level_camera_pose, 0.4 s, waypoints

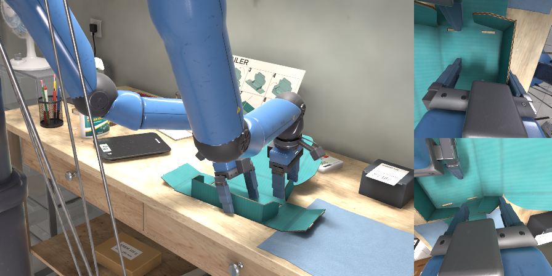R 229 538 1053, 11 98 16, 55 -20 81, 70. L 116 580 1034, 27 94 -22, -67 2 -74, 94. Base. Camera 597, 2 37 93, 100 -5 0
R557635513511598516555480581070 L529645508527594478433502426094 B500500500

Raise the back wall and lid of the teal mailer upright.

R551634504502600503557496582062 L529647508526594477433500426094
